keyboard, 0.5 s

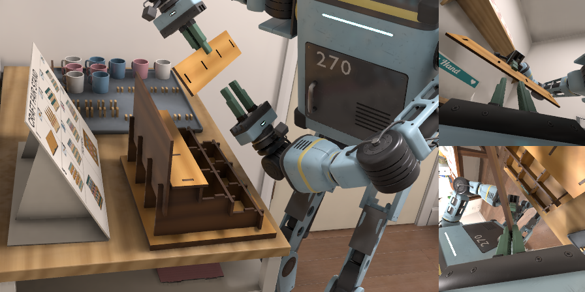R 16 423 1279, 66 71 -23, -68 70 22, 5. L 85 500 1251, -66 -71 23, 55 -26 80, 24. Base. Camera 724, 5 46 89, 99 -12 0

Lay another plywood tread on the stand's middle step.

R> d5 f4 s2 x5 L> a2 r4 w2 e1
